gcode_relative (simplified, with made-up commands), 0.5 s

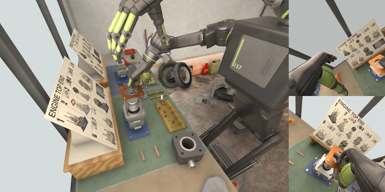R 500 -156 247, 0 1 -100, 100 2 0, 6, tips 18 31 107, 18 60 109, 6 45 63, -10 43 56, -22 42 51. L 529 26 507, 0 0 -100, -100 0 0, 96, tips 15 12 123, 21 -106 124, 4 -106 125, -13 -107 122, -28 -104 102. Base. Camera 610 320 623, -20 -73 -65, -95 30 -4

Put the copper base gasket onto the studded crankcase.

T1 G91 G1 X-0.1 Y0.7 Z-9.9 A0.0 B0.0 C0.0 S0.0
